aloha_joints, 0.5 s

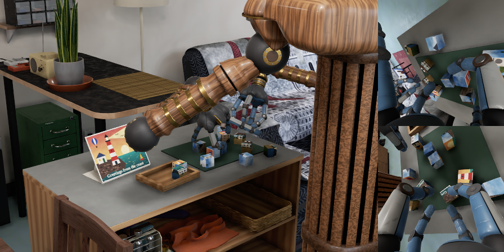R joints 37 53 -70 78 89 -96 87, 677 -87 93, -33 56 -76, 50 -58 -64, 51, tips 0 -35 179, 36 0 179, 0 35 179, -36 0 179. L joints 67 56 -101 123 71 -70 2, 543 90 97, 7 -54 -84, -58 66 -48, 46, tips 0 33 163, 146 0 158, 0 -33 163, -146 0 158. Torso joints 425. Base. Camera -1192 1175 857, 84 -44 -33, -47 -88 0
[1.172, 0.984, -1.760, 2.150, 1.236, -1.224, 0.029, 0.23, 0.000, 0.033, 0.163, 0.146, 0.000, 0.158, 0.000, -0.033, 0.163, -0.146, 0.000, 0.158, 0.648, 0.917, -1.219, 1.360, 1.557, -1.671, 1.523, 0.26, 0.000, -0.035, 0.179, 0.036, 0.000, 0.179, 0.000, 0.035, 0.179, -0.036, 0.000, 0.179, 0.425, 0.000, 0.000, 0.000]

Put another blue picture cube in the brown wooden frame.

[0.757, 1.071, -1.666, 2.002, 1.178, -1.440, 0.396, 0.23, 0.000, 0.033, 0.163, 0.146, 0.000, 0.158, 0.000, -0.033, 0.163, -0.145, 0.000, 0.158, 1.014, 0.773, -1.286, 1.792, 1.406, -1.646, 1.151, 0.26, 0.000, -0.035, 0.179, 0.036, 0.000, 0.179, 0.000, 0.035, 0.179, -0.036, 0.000, 0.179, 0.423, 0.000, 0.000, 0.000]
